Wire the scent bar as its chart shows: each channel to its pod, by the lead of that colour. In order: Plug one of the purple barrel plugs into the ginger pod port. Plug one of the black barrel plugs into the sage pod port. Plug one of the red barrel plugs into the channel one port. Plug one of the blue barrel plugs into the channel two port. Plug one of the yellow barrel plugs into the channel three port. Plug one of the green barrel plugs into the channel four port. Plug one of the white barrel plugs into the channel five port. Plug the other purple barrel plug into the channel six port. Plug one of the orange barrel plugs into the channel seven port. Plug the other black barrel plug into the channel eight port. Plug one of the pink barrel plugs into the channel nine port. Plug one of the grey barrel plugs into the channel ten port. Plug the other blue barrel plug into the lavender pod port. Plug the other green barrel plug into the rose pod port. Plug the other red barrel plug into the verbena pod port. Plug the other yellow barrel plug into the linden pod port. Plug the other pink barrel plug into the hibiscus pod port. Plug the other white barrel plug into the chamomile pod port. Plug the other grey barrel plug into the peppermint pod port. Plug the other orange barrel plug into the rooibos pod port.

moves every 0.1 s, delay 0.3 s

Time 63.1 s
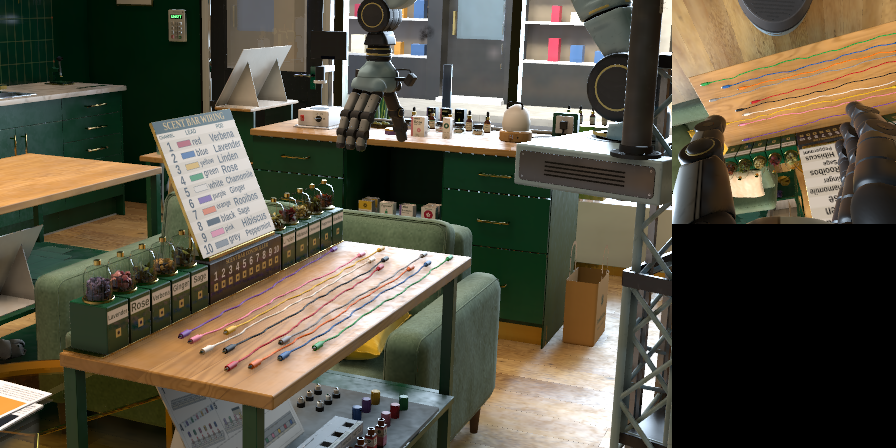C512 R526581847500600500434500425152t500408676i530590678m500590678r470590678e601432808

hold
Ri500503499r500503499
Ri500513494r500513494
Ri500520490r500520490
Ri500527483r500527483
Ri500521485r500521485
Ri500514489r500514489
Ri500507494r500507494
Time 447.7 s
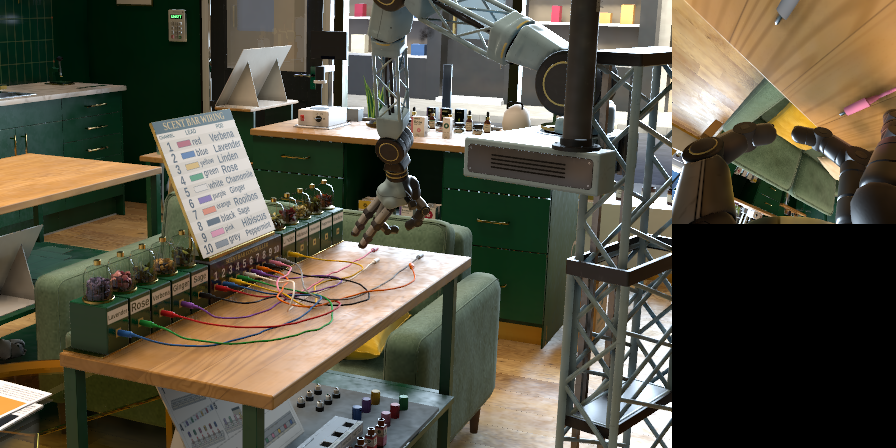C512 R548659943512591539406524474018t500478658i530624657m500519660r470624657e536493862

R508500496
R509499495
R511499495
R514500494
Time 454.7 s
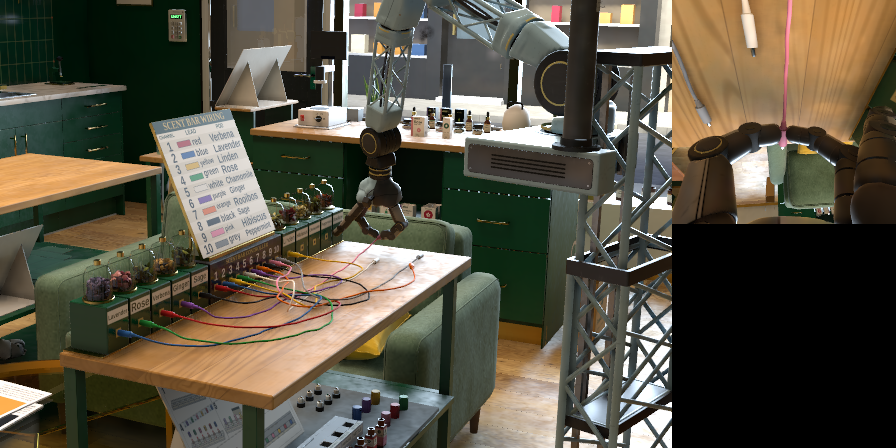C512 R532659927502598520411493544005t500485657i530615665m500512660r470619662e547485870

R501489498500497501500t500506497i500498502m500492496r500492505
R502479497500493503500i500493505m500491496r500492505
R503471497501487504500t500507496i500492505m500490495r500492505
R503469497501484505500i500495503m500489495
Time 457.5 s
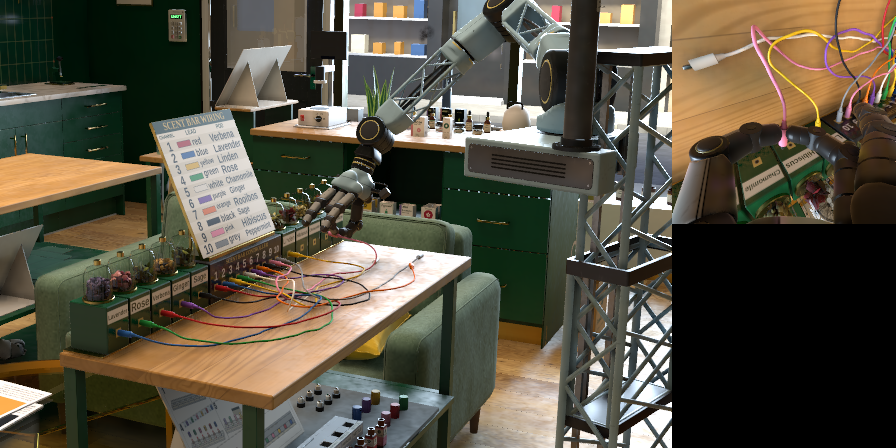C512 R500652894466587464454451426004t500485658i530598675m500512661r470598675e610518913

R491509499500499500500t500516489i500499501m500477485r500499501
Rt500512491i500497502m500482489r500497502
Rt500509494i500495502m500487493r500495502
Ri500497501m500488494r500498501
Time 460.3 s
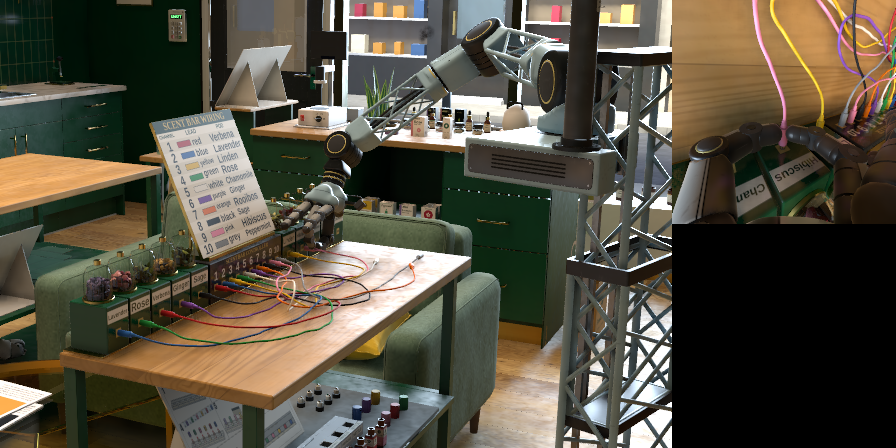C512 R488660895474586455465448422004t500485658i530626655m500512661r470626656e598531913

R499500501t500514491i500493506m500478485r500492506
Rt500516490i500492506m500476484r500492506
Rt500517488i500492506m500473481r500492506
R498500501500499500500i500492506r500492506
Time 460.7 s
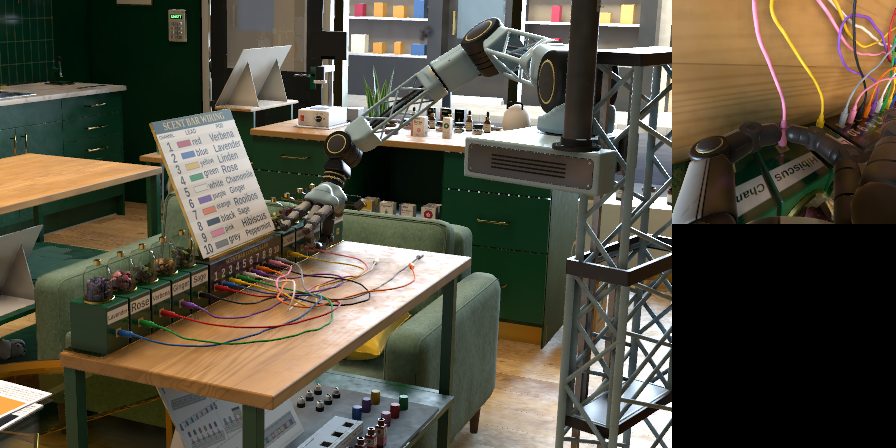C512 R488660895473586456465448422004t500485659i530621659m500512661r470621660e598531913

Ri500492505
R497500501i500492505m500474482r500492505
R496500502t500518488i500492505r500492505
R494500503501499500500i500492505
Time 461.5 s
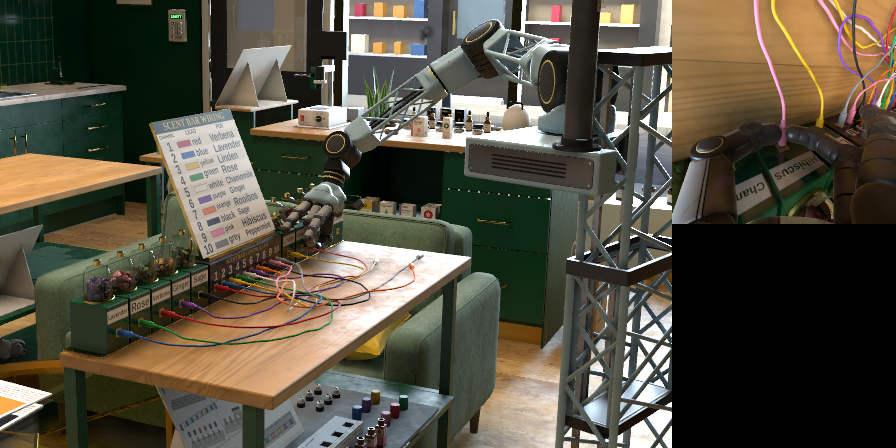C512 R487660895474585454467448421003t500485659i530602673m500512661r470616663e598533913

R491500504
R491500504
R492500504
R495500502
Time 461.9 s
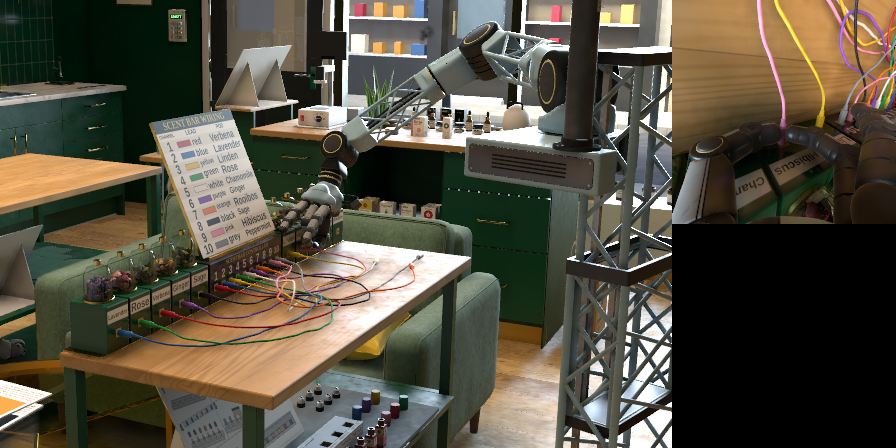C512 R486660896473585454468447421003t500485659i530595676m500511661r470615664e597534913

R498500501
R500500500
R501500499
R500500500
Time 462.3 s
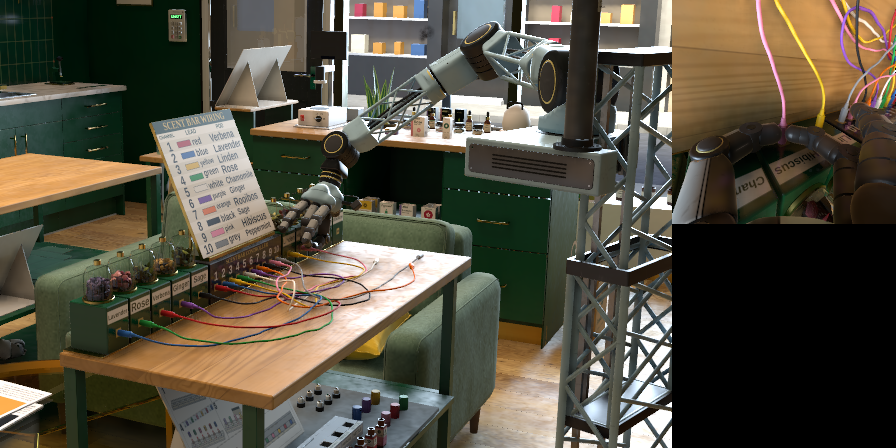C512 R485660896472585455468448421003t500485659i530595676m500511661r470615664e597533913

R498500501
R496500501
R495500502
hold
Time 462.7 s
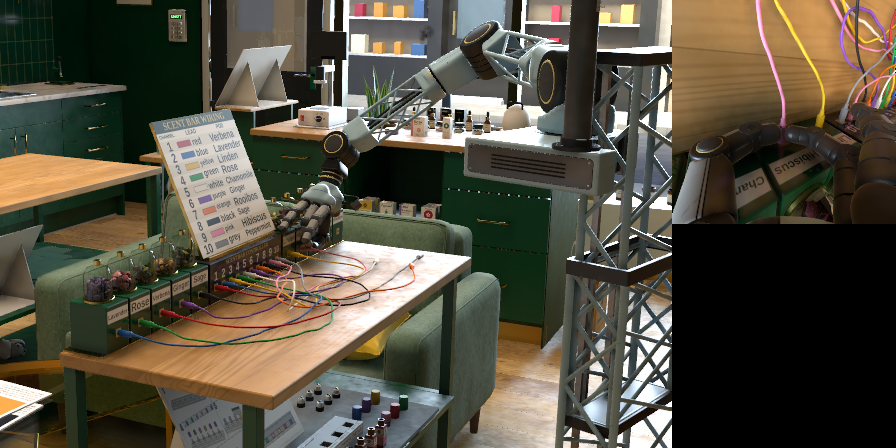C512 R485660896473585455468448421003t500485659i530595676m500511661r470615664e597533913

R497500502
hold
hold
R497500501t500509494m500486492r500496503
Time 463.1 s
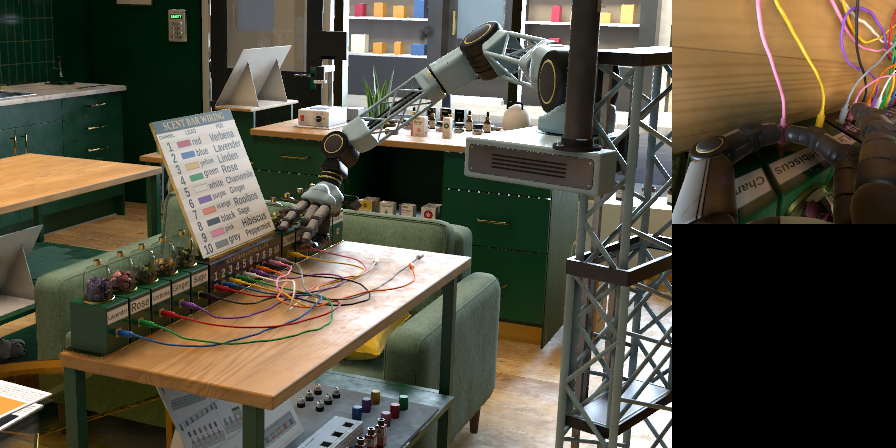C512 R485660896473585455468448421003t500485659i530595676m500511661r470615664e597533913

R498500501t500501500m500499500r500500501
Rt500499500m500501500r500499500
Rr500499500
Rt500498500m500501500r500500499
Rt500498500i500502499m500502500r500499501
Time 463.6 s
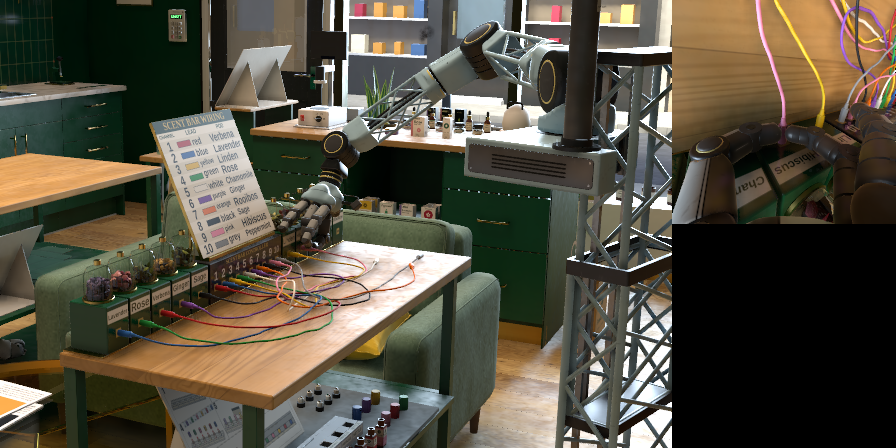C512 R485660896473585455467448421004t500485659i530595676m500512661r470617663e597533913

R500496502t500495500i500504498m500506500r500499501
R503491504t500494499i500516492m500508499r500500501
R507486506t500496499i500520489m500505499r500505497
R511484506i500516490r500506496
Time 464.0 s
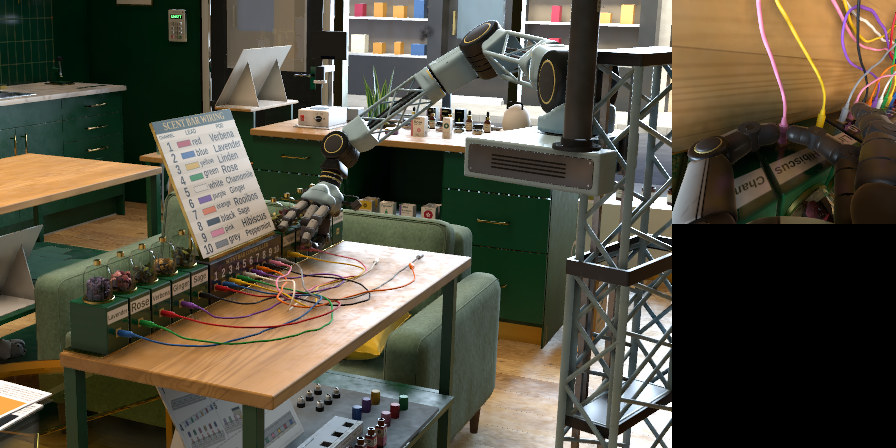C512 R485660896473585455467448421009t500482659i530596675m500514661r470617662e597532913

R514485505t500500499i500514490r500506496
R514486504i500510492
R509491502
Ri500503497
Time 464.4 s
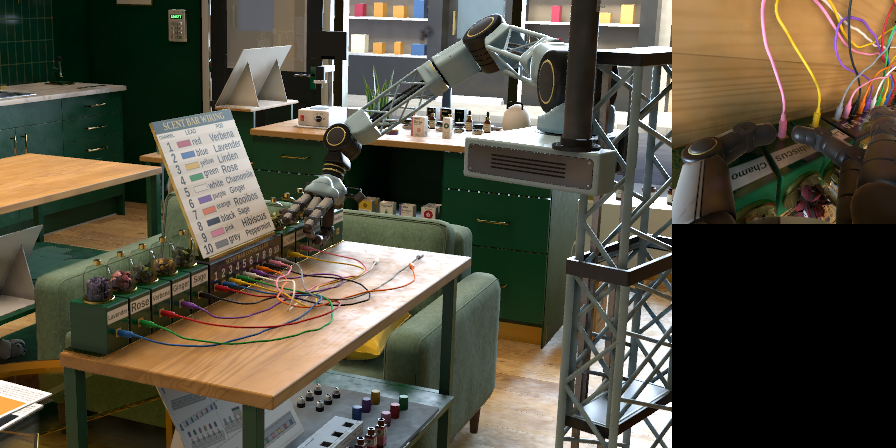C512 R489654898474586455467449421018t500479658i530617663m500519660r470623658e600527913

Rr500501499
hold
Rr500502498
R505498499500503500500e507497501
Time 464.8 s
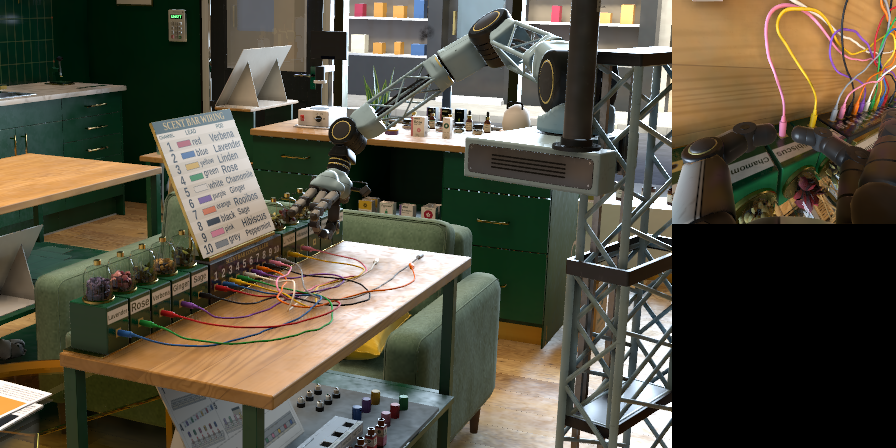C512 R491652899475586455467449421018t500479658i530624658m500519660r470623659e602525913

R512495497502508500500e514483500
R517492496504513499500e516470498
R517492495505516498500r500503497
R514494496506518498500
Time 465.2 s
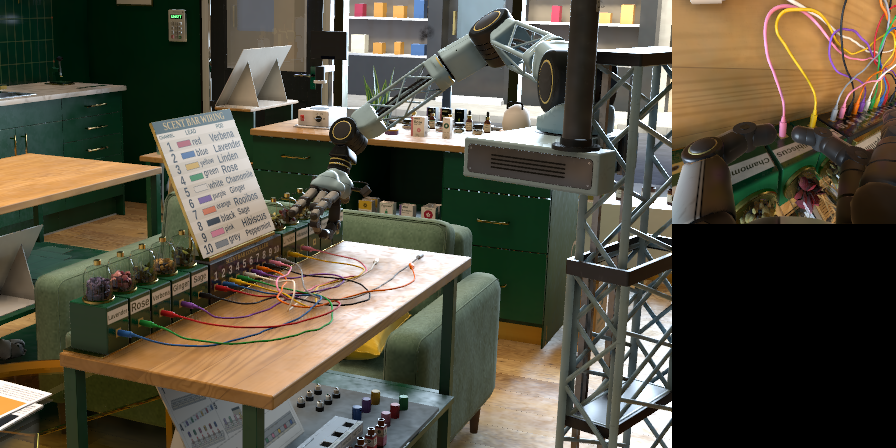C512 R492651899474586456465449422018t500479658i530624657m500519660r470623659e603525913

R513495497506519498500
R513494497506519498500
R513495497505518497500
R512496497505518497500
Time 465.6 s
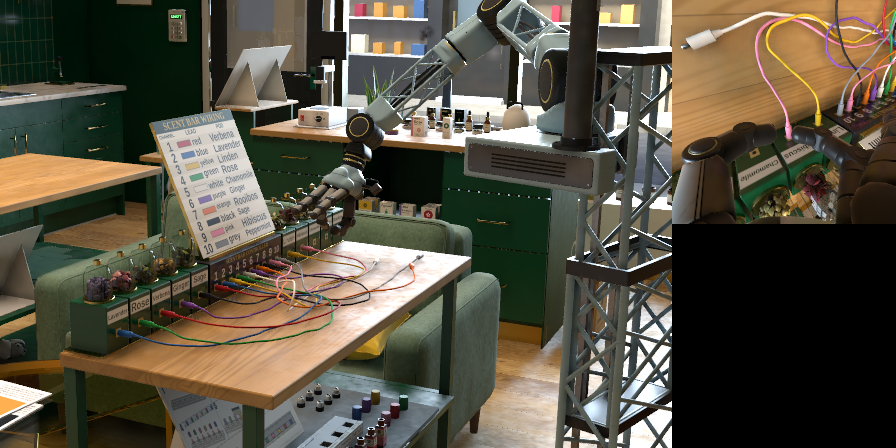C512 R499648897466590471444456430018t500479658i530624657m500519660r470622659e606506910

R512496497505518496500
R513496497505518496500
R513496498505518495500
R513497499504519495500
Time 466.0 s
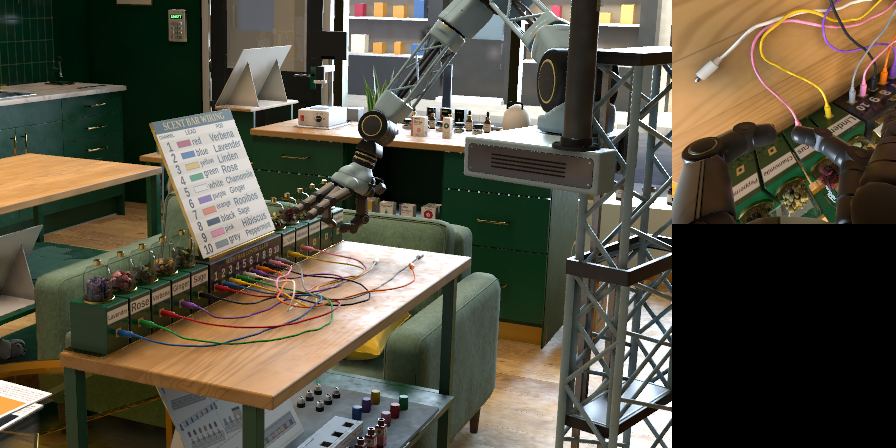C512 R504647897464592486426463444018t500479658i530624657m500519660r470622659e596488900

R512497499504519495500
R512499499504519495500
R512499500504518494500
R511500501504518494500
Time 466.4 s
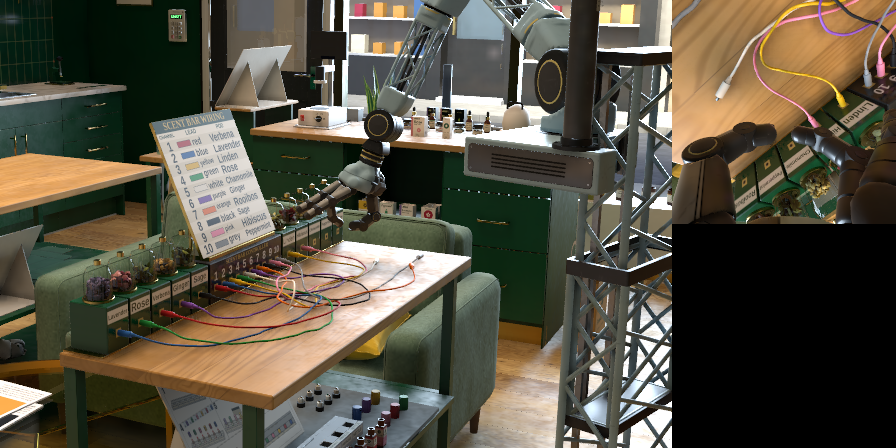C512 R510646896468595500412470464018t500479658i530624657m500519660r470622659e579475886

R512501500503518493500
R511503500503519493500
R511504499502519493500
R511505499502519493500
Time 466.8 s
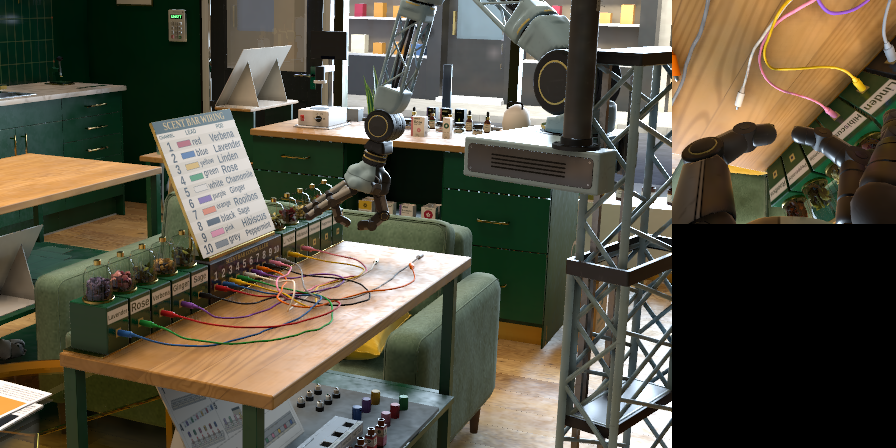C512 R515646897476596511403477487018t500479658i530624657m500519660r470622659e562469870

R512506499501519493500
R511507499501518493500
R513509499501518493500
R514511499501515494500
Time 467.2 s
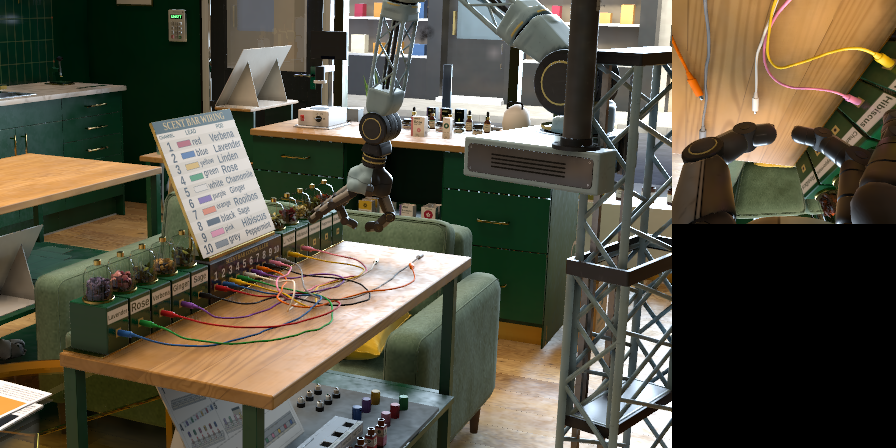C512 R520647897488598518402486513018t500479658i530624657m500519660r470622659e549469858

R516513499500509496500
R513511500500504498500
R508506500500501499500
hold
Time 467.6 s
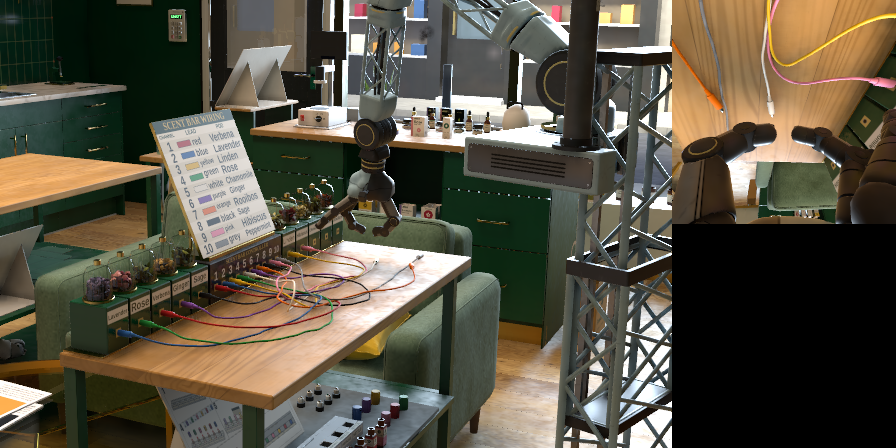C512 R526651897499598520406492533018t500479658i530624657m500519660r470622659e540473851

hold
hold
R501509500500496500500t500502500m500498500r500502498
R502519498500493500500m500497499
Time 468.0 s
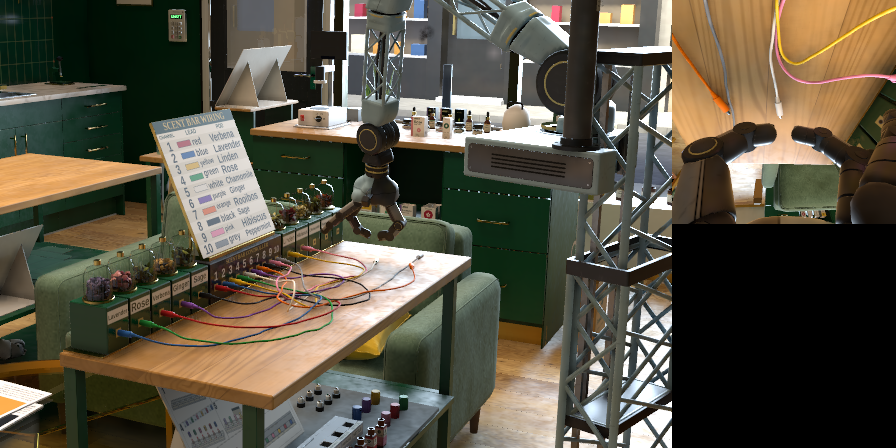C512 R528653897500598520406493534018t500479658i530624657m500519660r470622659e540474851

R503527497500490499500t500506497i500496504m500490495r500499500
R502529498500489500500t500502500i500501500m500498500r500503497
R502527498500491500500t500504498i500497502m500494497r500502498
R501524499500495500500t500499502i500501499m500503503r500506495
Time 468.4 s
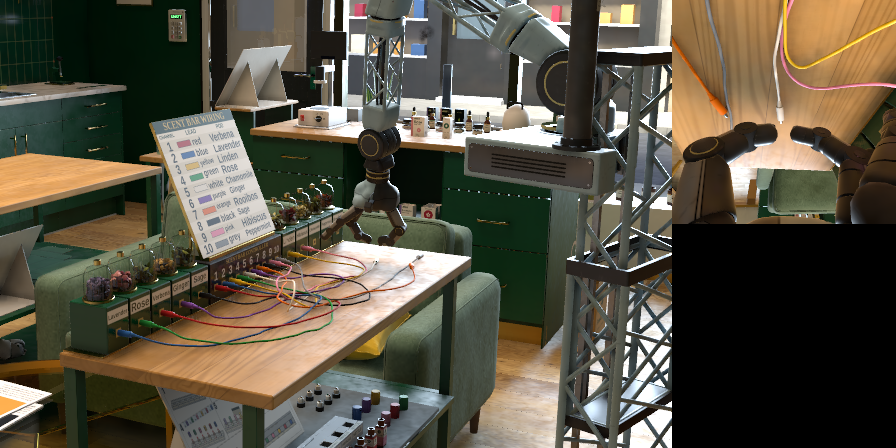C512 R528658897499598520404493528014t500480658i530624657m500517659r470621660e539477853

R500518499500498500500t500499501i500503497m500503502r500503497
R500513499i500503497r500505496
Ri500505496r500503497
hold
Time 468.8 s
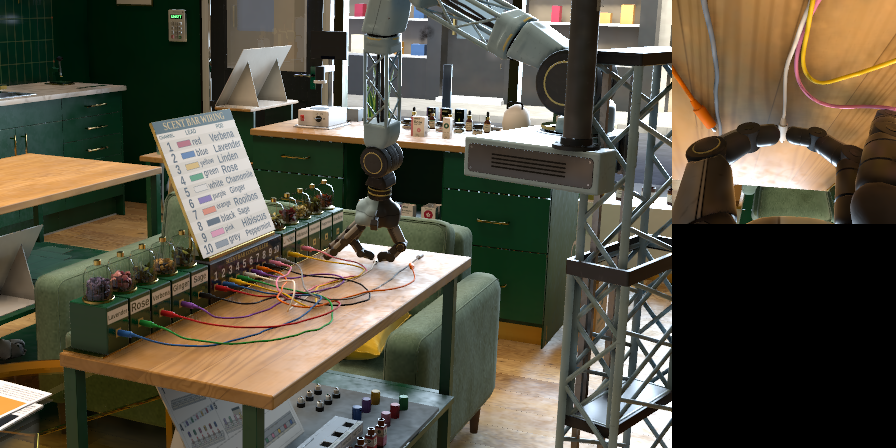C512 R528669896497598519402494518009t500483657i530621660m500514659r470622660e535488858

R500503500t500498502
Ri500503497
Rt500498503
Rt500502502i500501499m500497500
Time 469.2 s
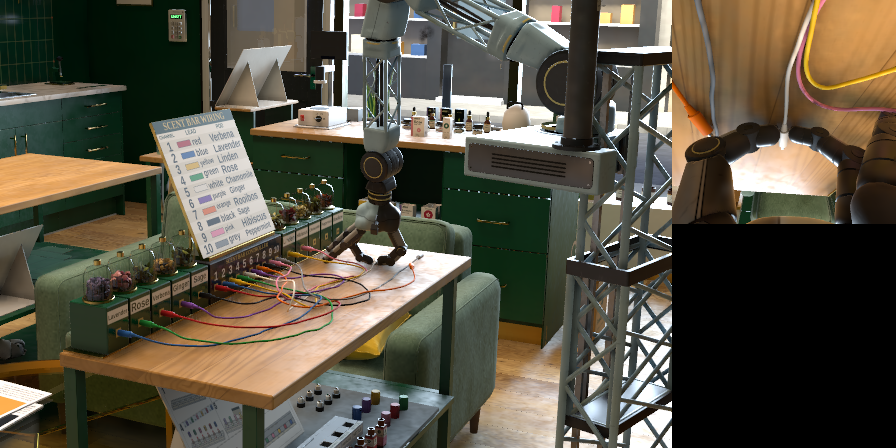C512 R529670896497598519402494518010t500483656i530623658m500516660r470625657e535488858

R500504500t500503502m500496501
Rm500496501
Rt500501500m500496498r500499501
Rt500507497i500499501m500486492r500494505
Rt500513493i500495504m500478486r500493506
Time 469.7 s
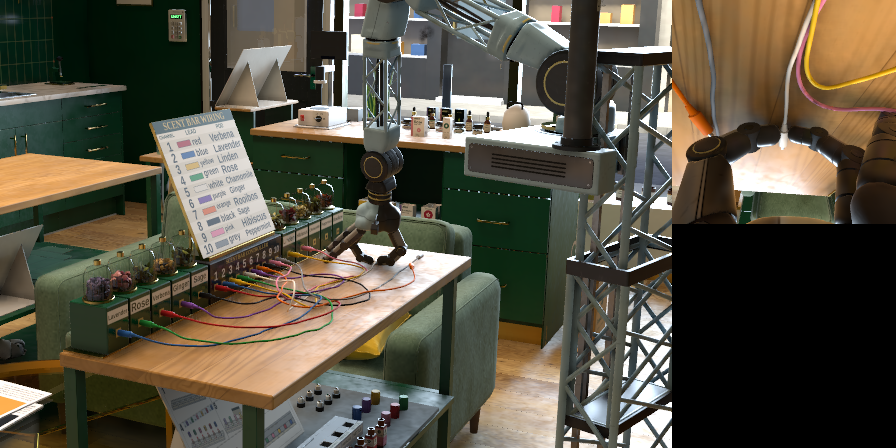C512 R529670896497598519402494518007t500484656i530622659m500514660r470625657e535488858

Rt500514493i500492507m500476485r500492506
Ri500491507r500492506
R499502501i500492506r500492506
R500498501t500515492i500492506r500492505
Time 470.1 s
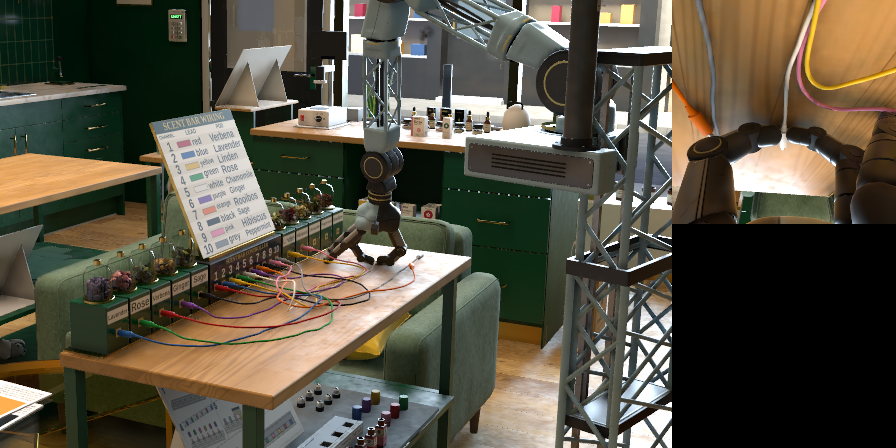C512 R529670896497598519402494518004t500485656i530621661m500512659r470620661e535488858

R502494500i500492506m500476485r500492505
R507490499i500492506m500476484r500492505
R511486498t500515491m500475483r500492505
R514483498t500513493m500479487r500492505
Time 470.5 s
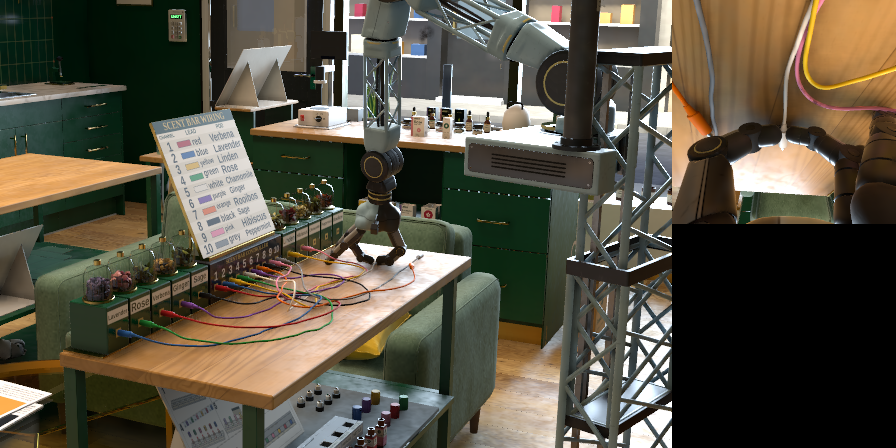C512 R528669896497598519402493517004t500485657i530616665m500512659r470611668e535488859

R514483498t500509495i500497502m500484491r500491504
R513483498t500507497m500488494r500494503
R509488498i500499500
R504493499i500501499r500498501
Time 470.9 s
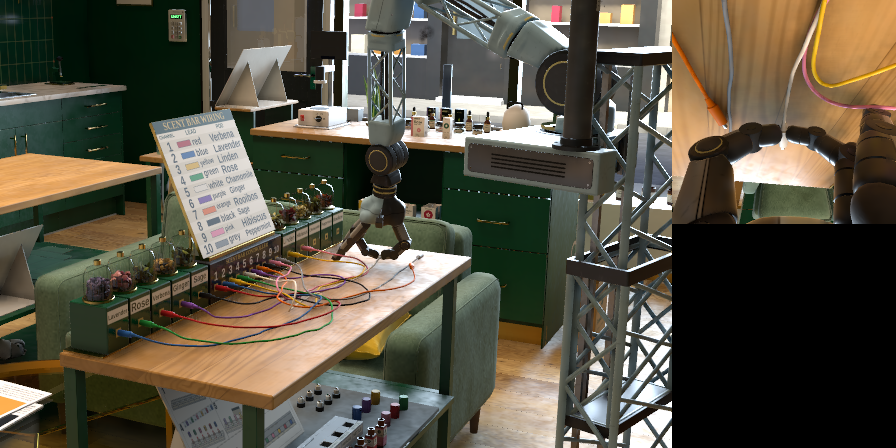C512 R533663895497598520402493518003t500486657i530608670m500512660r470600674e539481858

R501499500
hold
hold
R499490501500495502500
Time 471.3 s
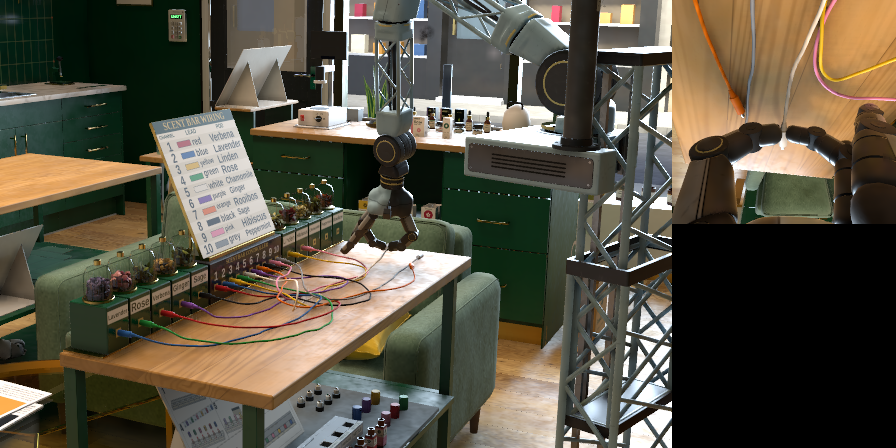C512 R536659895497598520402493518004t500485658i530603674m500512660r470594677e541478857

R497481501500491503500
R495477503500486505500t500508495m500486492r500501499
R494481503499484506500t500510494m500484490
R491484505499482507500t500511493m500481488
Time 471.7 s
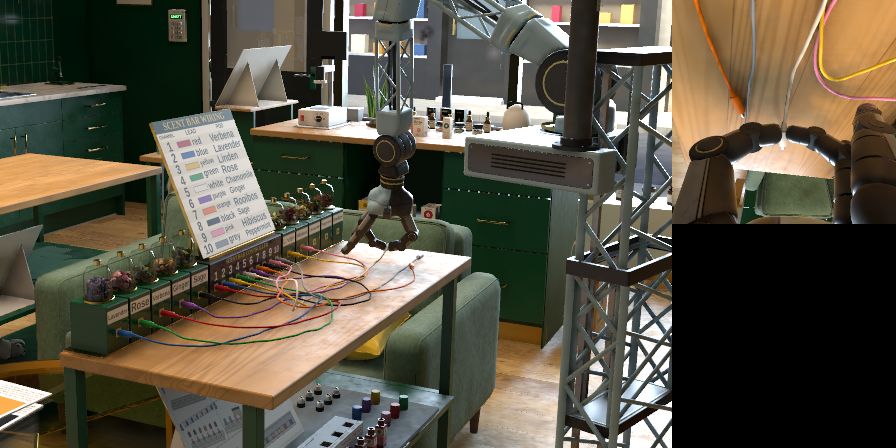C512 R536658895496598519401493516004t500485658i530603674m500512660r470594677e542477858

R490486506498482507500t500513492m500479487
R487489506497482506500t500514491m500477485
R485492507497482506500t500516490m500475483
R484495507497483506500
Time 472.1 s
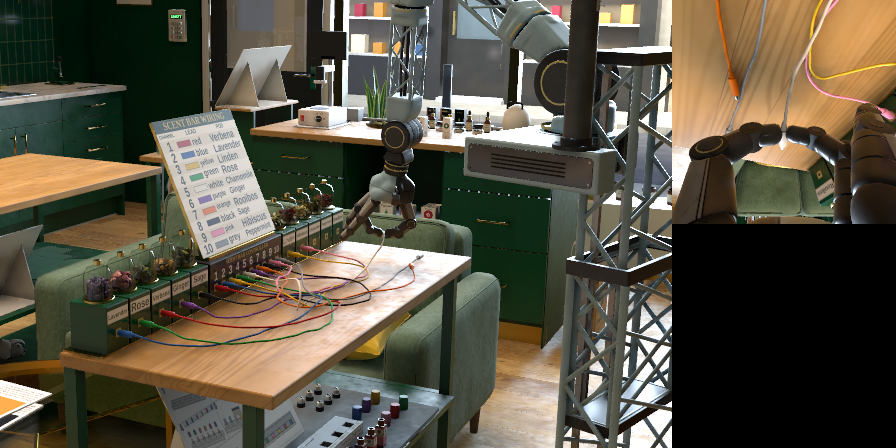C512 R532650896483597516402484491003t500486658i530603674m500512660r470595676e559468867

R485497507497484506500
R486499506496484506500
R486502507496485506500
R485503508496485506500
